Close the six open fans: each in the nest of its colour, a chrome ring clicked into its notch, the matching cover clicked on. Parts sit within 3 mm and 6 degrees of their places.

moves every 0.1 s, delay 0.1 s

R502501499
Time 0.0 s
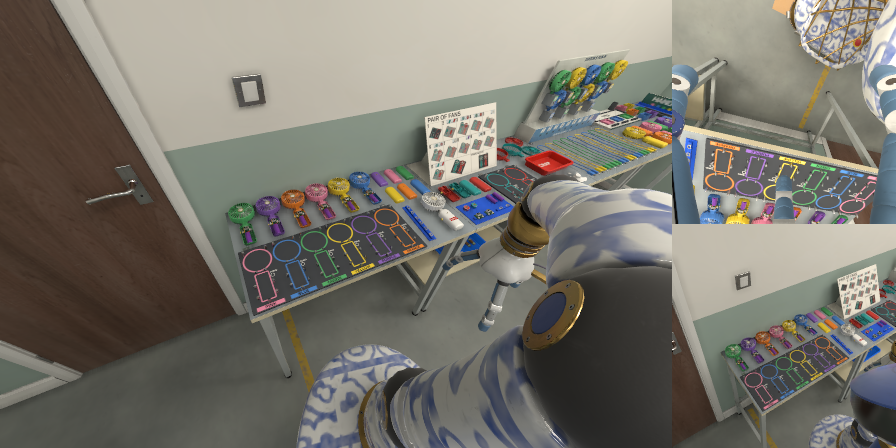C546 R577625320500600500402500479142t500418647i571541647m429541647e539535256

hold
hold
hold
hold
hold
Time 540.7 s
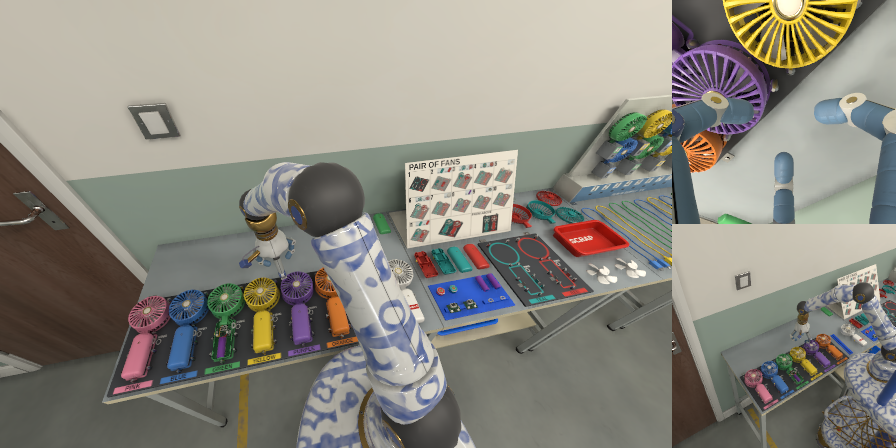C546 R457666363506600500459502591055t500465637i530518637m469518637e495556311

R545501531500495498500
R546501531500496498500
R546501531500496498500
R546501530500495498500
R546501530500495498500
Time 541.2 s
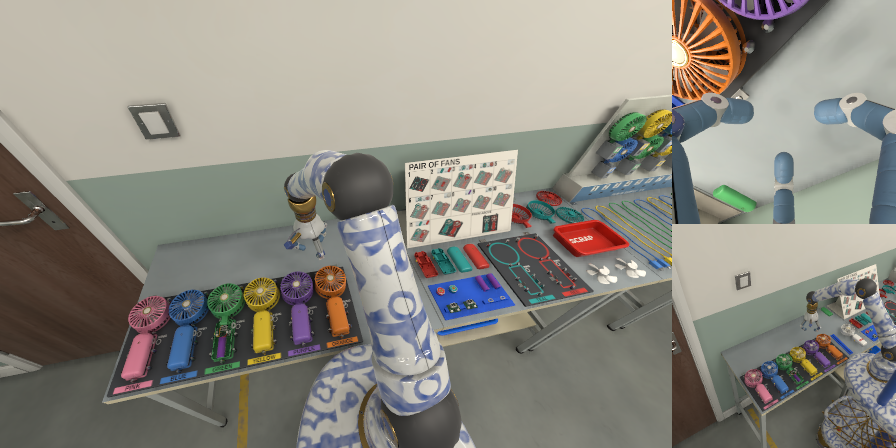C546 R482666380509600500451504587055t500465637i530518637m469518637e506558319

R546500530500496498500
R546500531500496498500
R545500531501496498500
R545501530500496498500
R545501531500496498500
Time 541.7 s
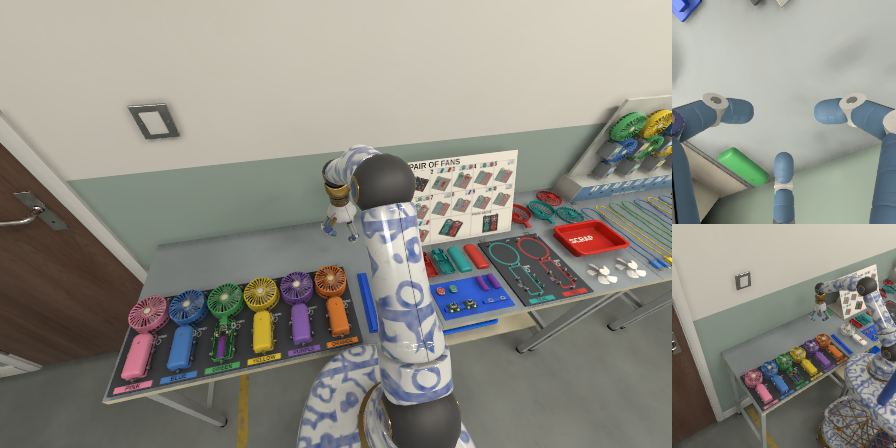C546 R507667397512599501444506583055t500465637i530518637m469518637e516563327

R545501531501496499500
R546500531501496499500
R546500530500496498500
R545503530500496498500
R540509528501497499500
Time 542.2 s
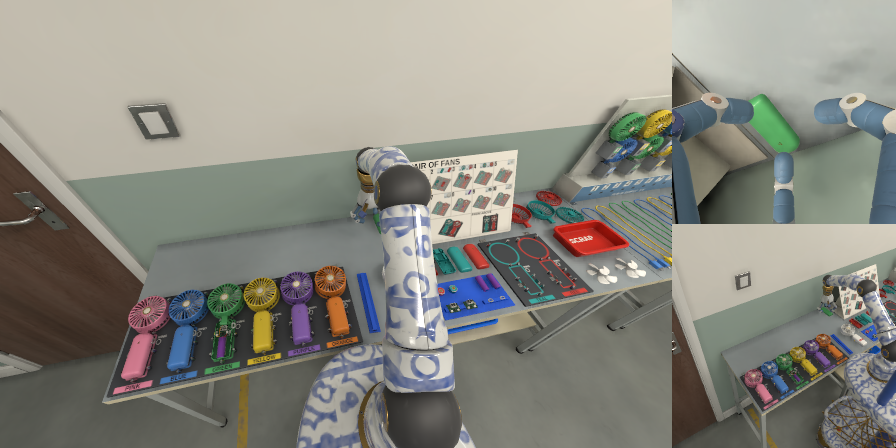C546 R531667414513599501438507578055t500465637i530518637m469518637e527574337

R534515523501497499500
R520518514
R507517505501499499500
R500509501
R499503500
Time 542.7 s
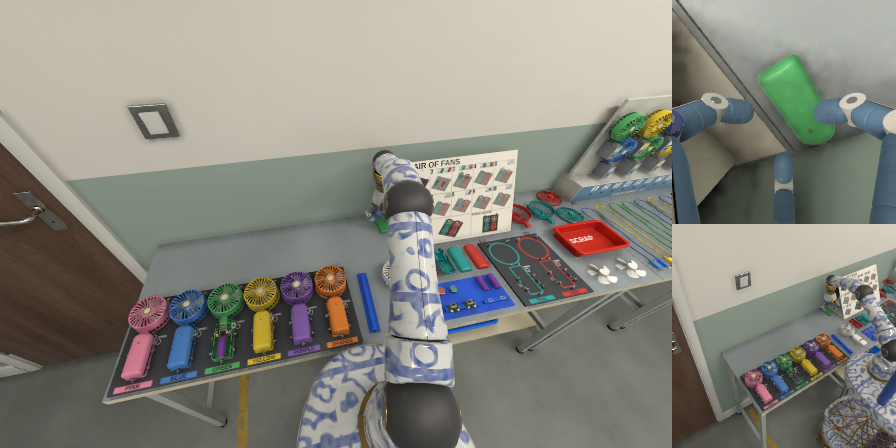C546 R544675423514599502435508576055t500465637i530518637m469518637e533587344

hold
hold
R499508499500499500500
R499516499
R499517500500499500500
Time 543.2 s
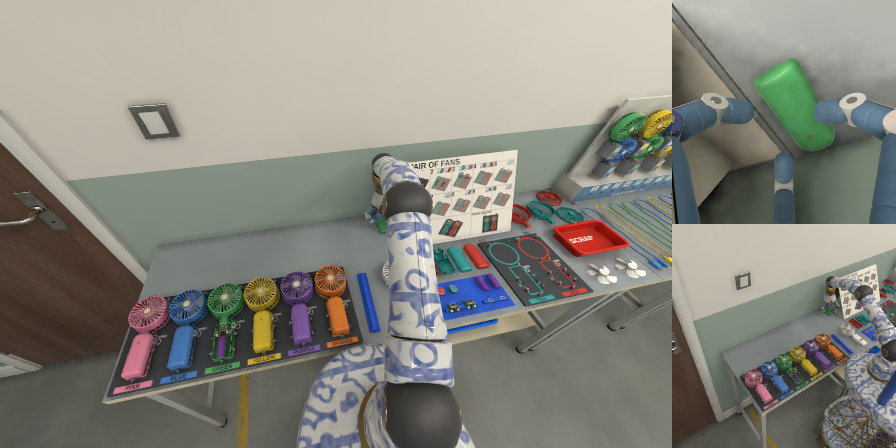C546 R543678423514599503435507575055t500465637i530518637m469518637e533588344

R499514500500499500500
R496508499
R492503498
R488500498
R485500497
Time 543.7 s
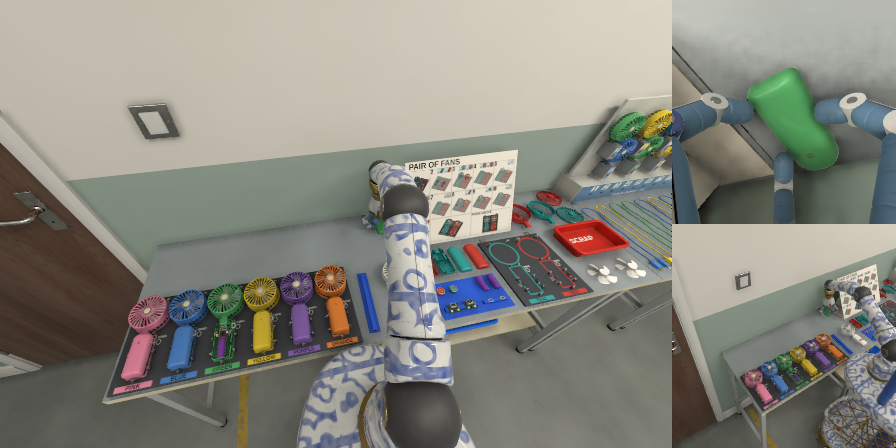C546 R541683422515599503434508575055t500465636i530518637m469518637e532590345

R486500497i501500500
R489499498
R493494499
R497489499t500499501i501500501
R499489497500501501500
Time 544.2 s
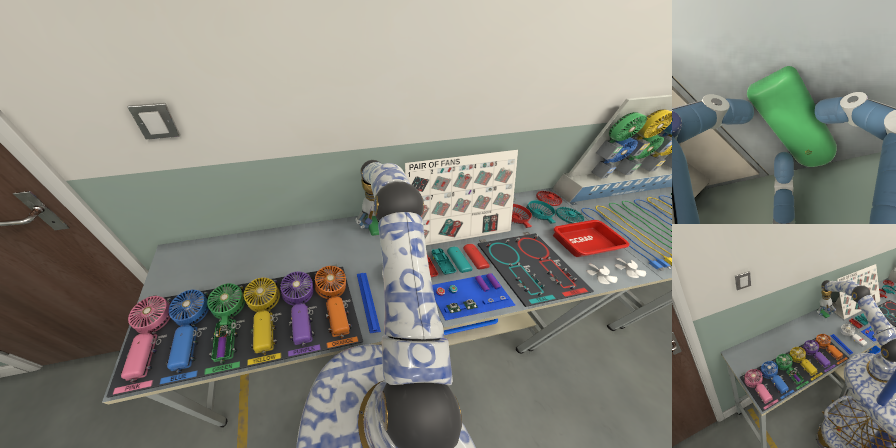C546 R535682421515599503434508575055t500465637i531518637m469518637e529588344

R499491495500504501500m500500501
R500494495500509503500
R500496497501514504500
R501497498501516505500
R500497498500516505500
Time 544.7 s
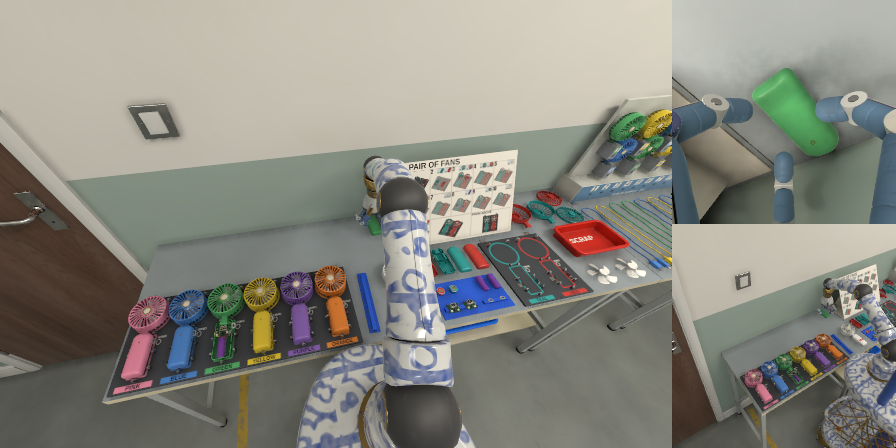C546 R534678419510599502447504585057t500464638i532518637m469518638e530584343

R500498498500516505500
R500498498500516505500
R501497498501516505500
R501497498501515504500
R500498498500509502500
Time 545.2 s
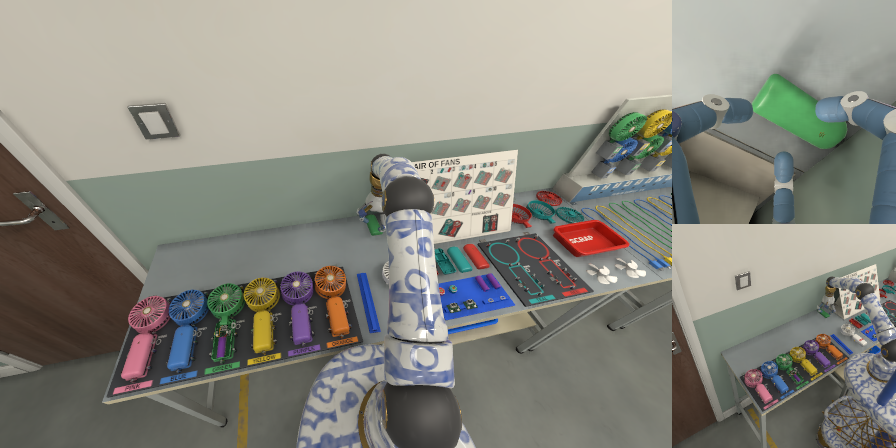C546 R534676418502600500474500597056t500464638i532518637m469518638e532584342

R500500499500503501500
hold
R500500500
hold
R500505500
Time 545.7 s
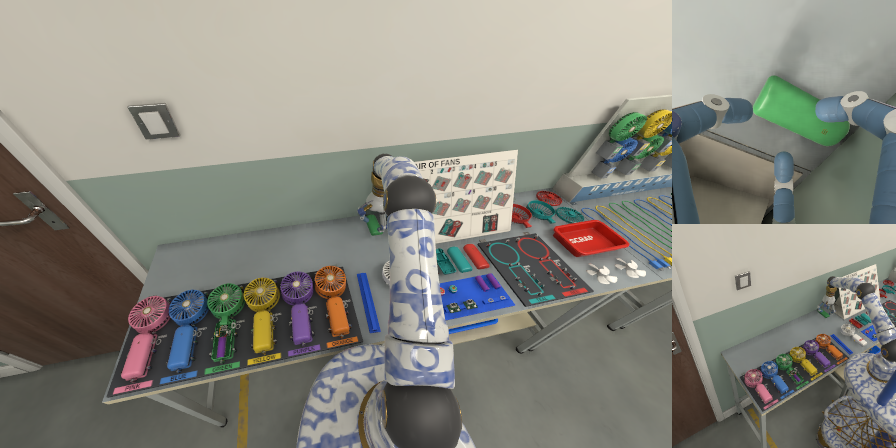C546 R534676418500600500480500598056t500464638i532518637m469518638e533583342

R500511500
R500515500
R500516500
R500514500
R500510500t500502499i497499497m502499497
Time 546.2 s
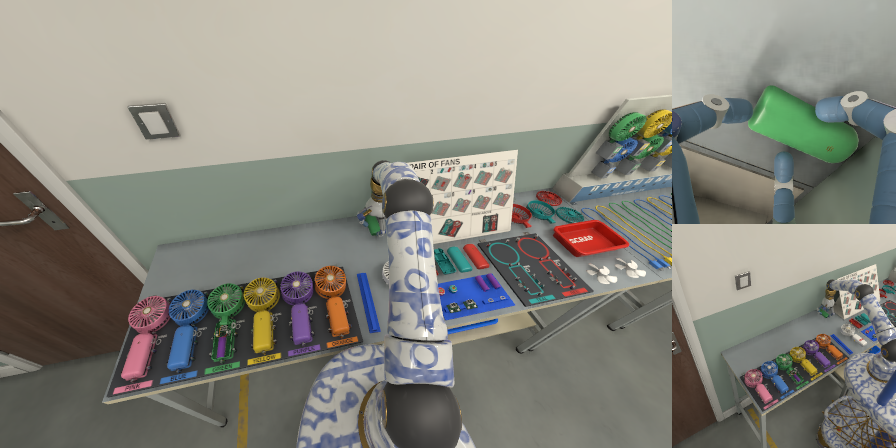C546 R534683418500600500480500598056t500464638i532518637m469518638e533586343

R500505500t500505495i495498495m504498495
R500503500
Ri496498498m504498497
Rt500500501i499499500m501500500
Rt500500503i496498499m504498499
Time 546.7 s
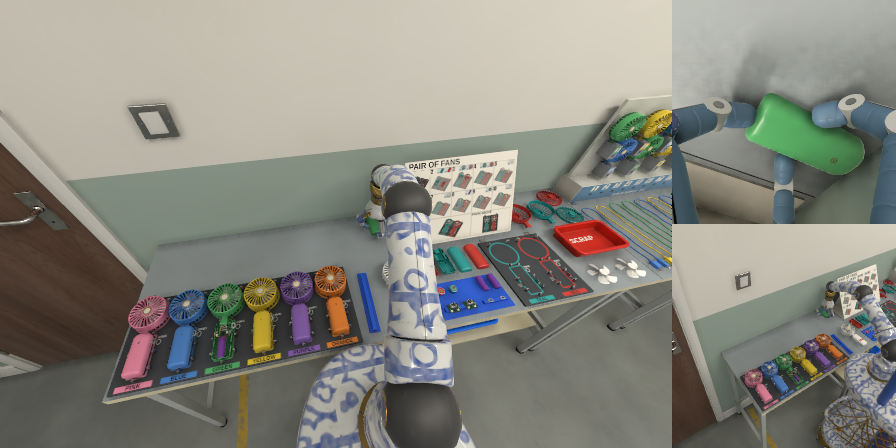C546 R534685418500600500480500598049t500468633i528516633m471516634e533588344

Rt500500503
Rt500502500i495498498m505498498
Ri495498497
R500500500
R500494500
R500486500
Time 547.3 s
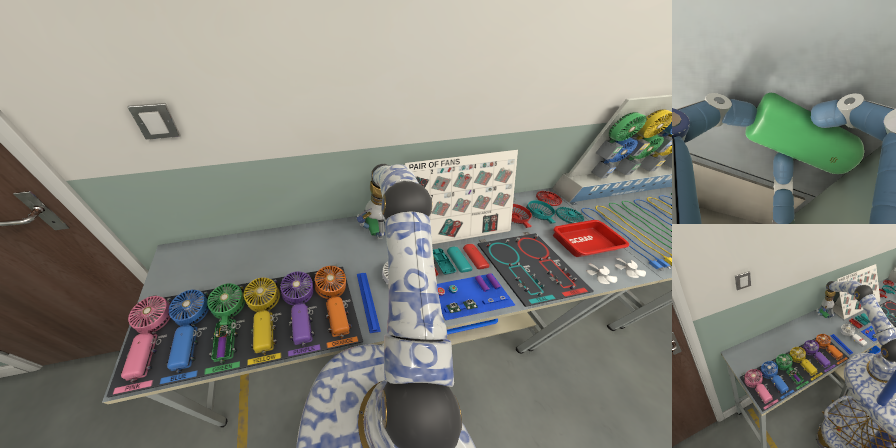C546 R534685418500600500480500598049t500468635i528516633m472516634e533587344

R500474500
R498465497
R489463488i495499499
R479467477
R471480469t500501499
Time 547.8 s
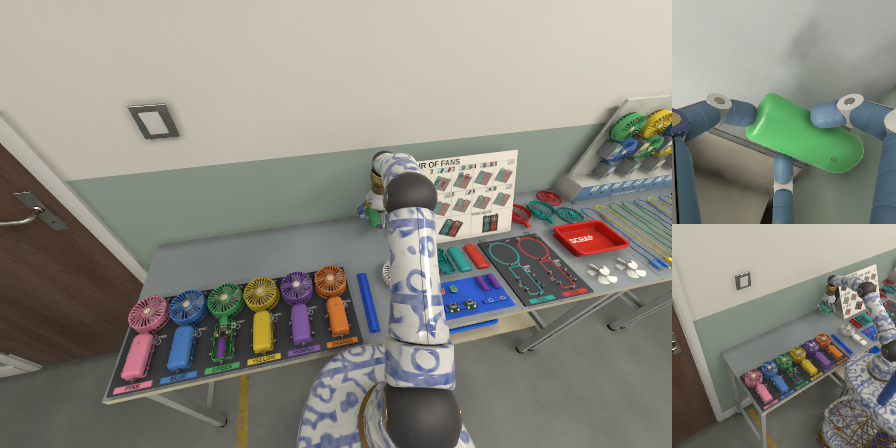C546 R532671416500600501480500598048t500468635i528515633m472516634e531578339

R466493464
R464499462
R462500461
R463500461499501501500
R464500461
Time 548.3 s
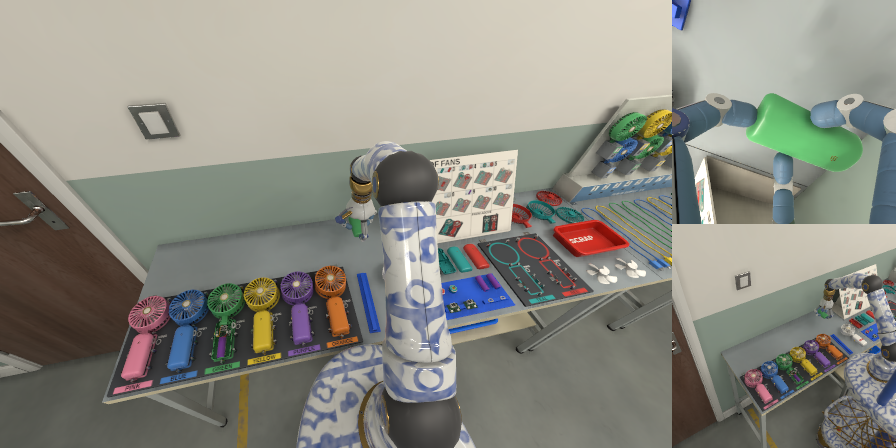C546 R514666396501600501479499598048t500468635i528516633m472516634e523561327

R464500462
R463500462
R463500461
R464500462
R463500462
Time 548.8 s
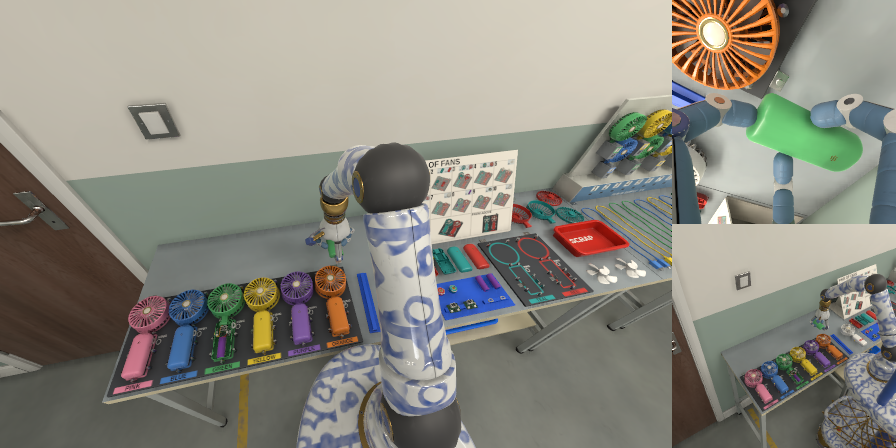C546 R494666375500600500480500598048t500468635i528516633m472516634e515552315

R463500462
R463499461500500501500
R463500461
R463500462
R463500462
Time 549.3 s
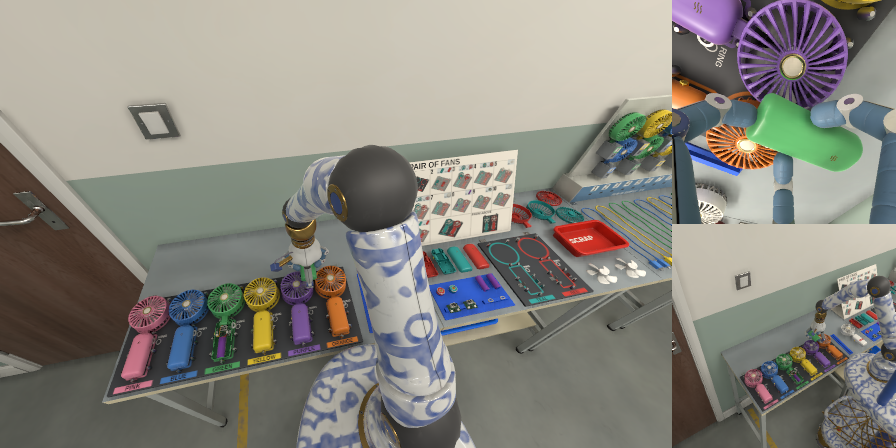C546 R474666353500600501480499598048t500468635i528516633m472516634e507547304

R463500461
R463500462
R463499461i495500498
R463499461499500501500
R463500462
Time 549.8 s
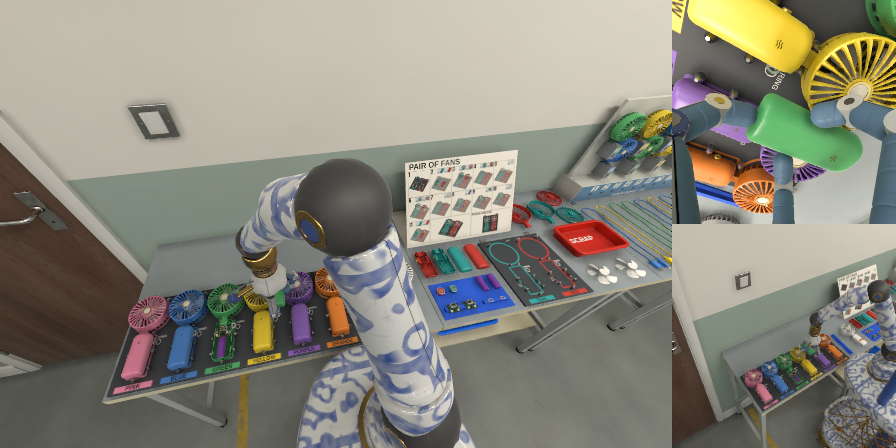C546 R454666332501600501480500598048t500468635i528516633m472516634e499546295

R464501462i495499498m505499498
R466501464
R470503468
R479507479
R490510490
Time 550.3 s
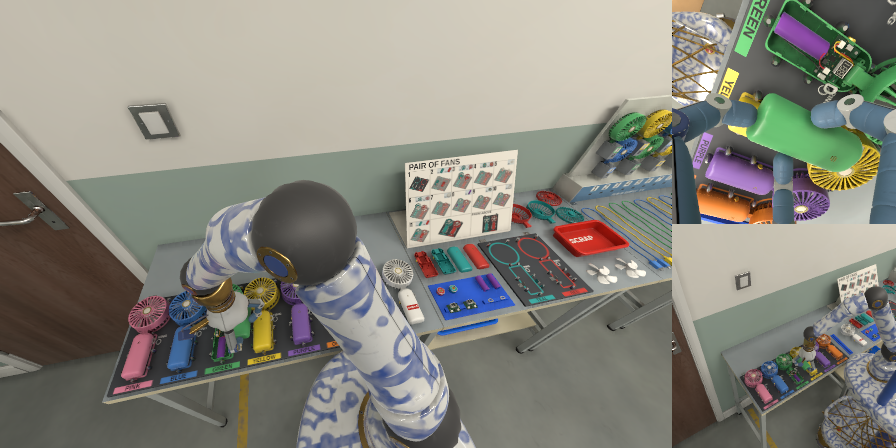C546 R436667312501600500481500598048t500468634i528516633m472516634e490548289

R497507497
hold
Rm505500498
R500499500
hold
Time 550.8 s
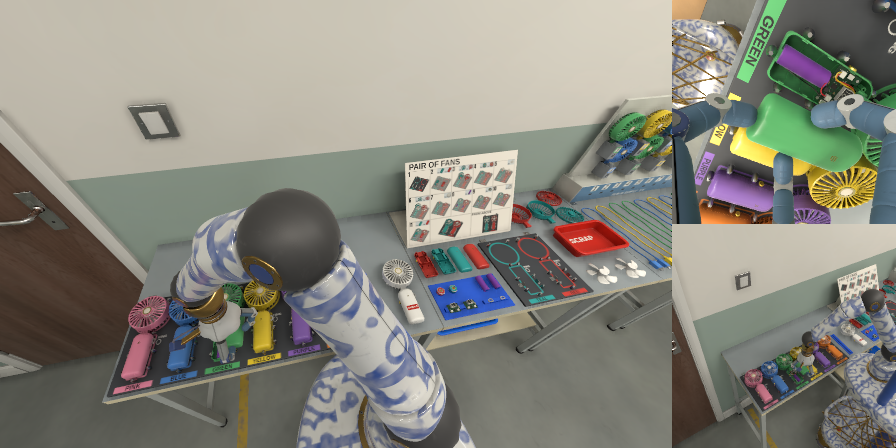C546 R433670309500600500481500598048t500468634i528516633m472516634e487549289

hold
R495502499
R488505497
R480509494501499499500
R477512492
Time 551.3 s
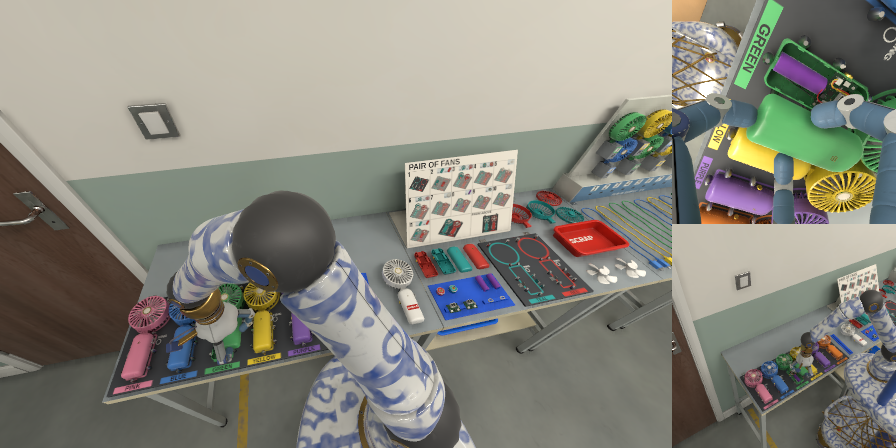C546 R430671308500600500481500598048t500468634i528516633m472516634e485551289

R483513494
R492512497500500500500
R497510499
R499508499i496499499m504499499
R500505500i499500500m501500500
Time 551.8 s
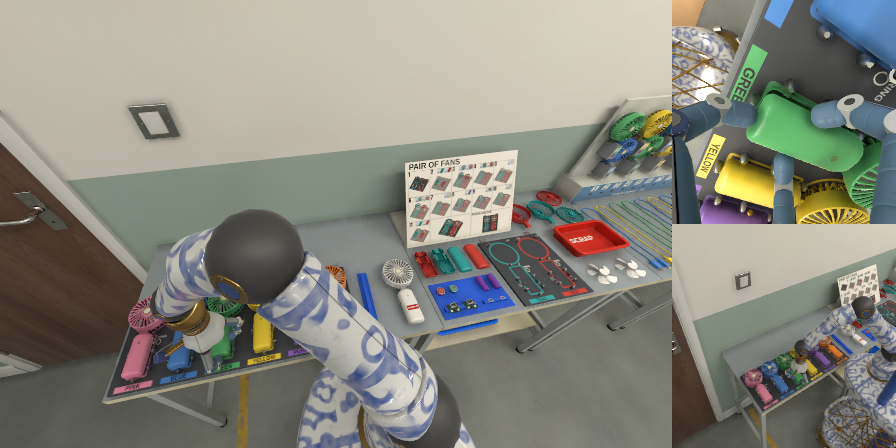C546 R423677306502600500480500598048t500468634i528516633m472516634e477556289

Rt500499501i500500501m500500501
Rt500498502i501501502m499501502
Rt500497503i502501503m498501503
Ri503502504m497502504
hold
Rm499501501
Rt500499500
hold
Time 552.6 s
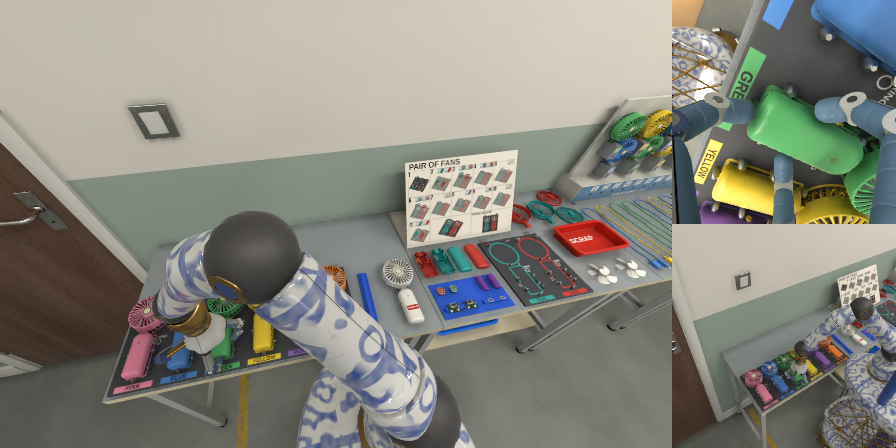C546 R423679306502600500480500598055t500466637i531518638m468518638e477557289

Rt500498501
hold
Rt500499500
R500498500
R500493500
R500488501t500502498i498499497m502499497
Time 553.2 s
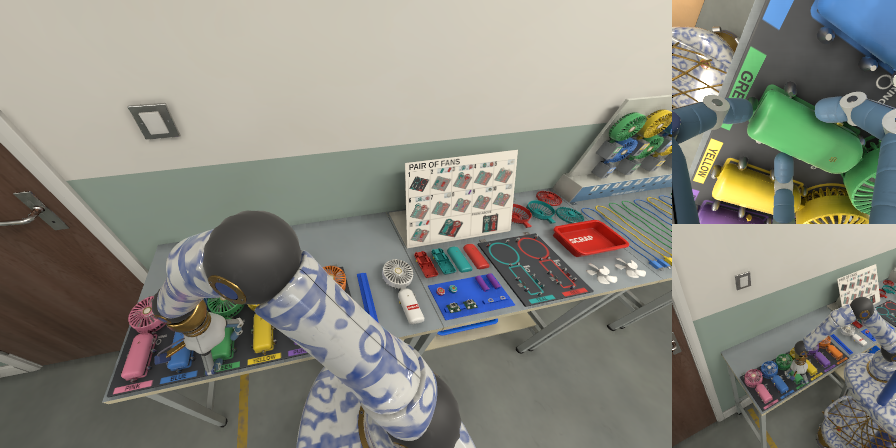C546 R423678306502600500480500598056t500464638i531518638m468518638e477557289

R500489504t500508495i493496495m507496495
R499493508t500512495i490494495m510494495
R498497512i491495497m510494497
R498499512m506497499
R499501509t500502500i496498500m504498500
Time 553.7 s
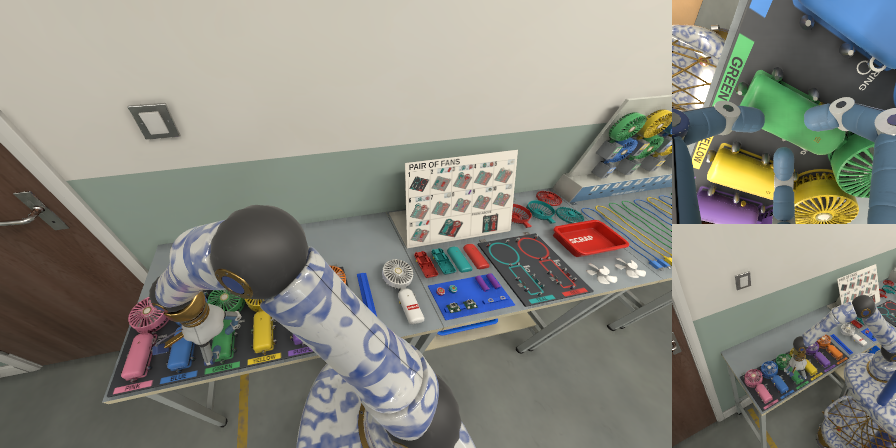C546 R423674310501600500480500598034t500475633i522513633m478512633e479556290

R499502505t500502500i498499500
R500504502t500502500
R500504501
R500505500
R500506500
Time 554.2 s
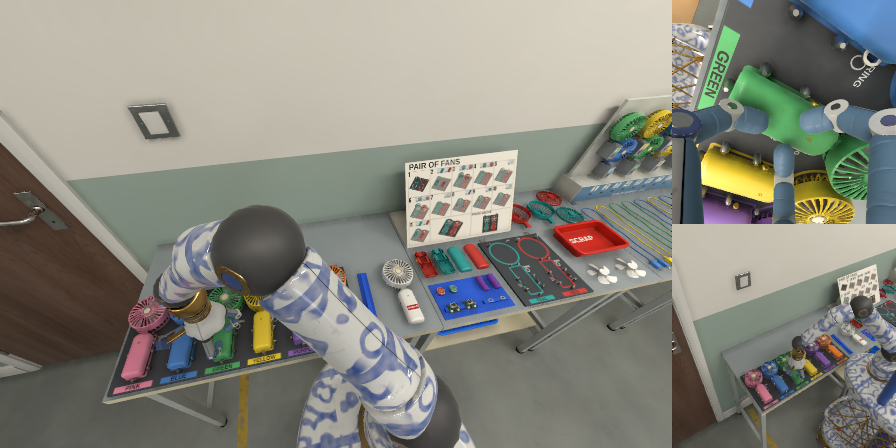C546 R422676312501600500480500598029t500478632i520511633m481511633e478557292

R500507500
R500509500
R501511500
R500512500t500499501i498499499m502499499
Rt500500501i497498499m503498499
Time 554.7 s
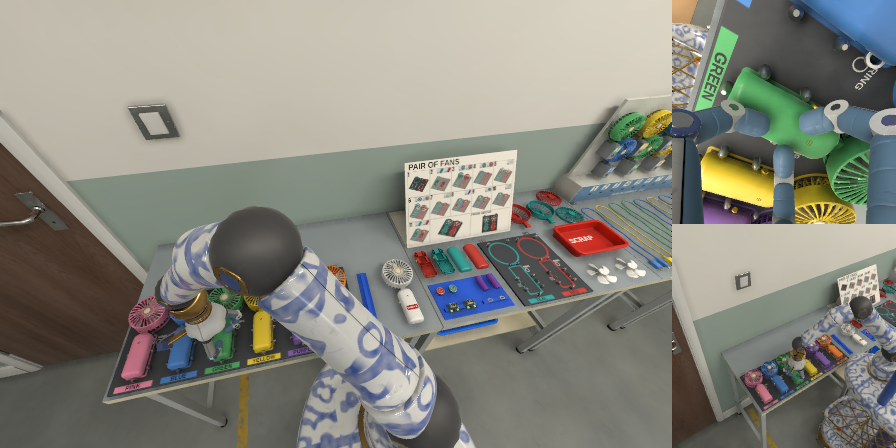C546 R422677312501600500480500598027t500479630i519511631m481511631e476558293

Rm503498500
hold
hold
R501503500t500497504i500500503m500500503
R501495500t500485513i511507511m489507511
R501484499t500471516i527516515m477514514
